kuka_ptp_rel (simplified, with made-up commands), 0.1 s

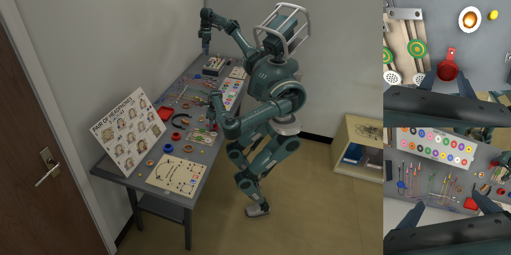R joints 143 62 -106 102 -59 114 -136, 360 -318 376, 1 0 -100, 0 100 0, 110. L joints 75 20 -90 111 75 -89 46, 351 12 28, 0 -2 -100, -71 -70 1, 46. Torso joints 346. Base. Camera 625 1163 950, -9 -78 -62, -99 12 0

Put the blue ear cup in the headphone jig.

L: PTP_REL {A1 0.97, A2 -0.06, A3 1.13, A4 0.43, A5 1.40, A6 -1.10, A7 0.28}
L: GRIP(39.1)
